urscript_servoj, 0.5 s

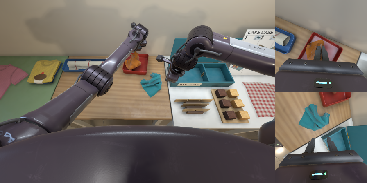R joints 83 50 -86 118 -82 -24 85, 478 -176 180, 34 0 -94, 88 -34 32, 42. L joints 60 -14 -32 30 0 -72 49, 743 18 132, 42 17 -89, 31 -95 -4, 4. Torso joints 777. Base. Head 0 62. Camera 122 -2 669, 47 0 -89, 0 -100 0
servoj([1.4423, 0.8776, -1.5077, 2.0573, -1.4300, -0.4129, 1.4904]) # right
rq_move(158) # right
servoj([1.0495, -0.2366, -0.5632, 0.5230, -0.0048, -1.2500, 0.8590]) # left
rq_move(246) # left
set_torso([0.777])
set_base([0.000, 0.000, 0.0000])
set_head([0.0001, 1.0817])

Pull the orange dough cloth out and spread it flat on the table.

servoj([1.4356, 0.8785, -1.5172, 2.0555, -1.4161, -0.4225, 1.4849]) # right
servoj([1.0527, -0.2428, -0.5643, 0.4991, 0.0004, -1.2329, 0.8575]) # left
rq_move(254) # left
set_torso([0.826])
set_base([0.000, 0.000, -0.0003])
set_head([-0.0007, 1.0806])
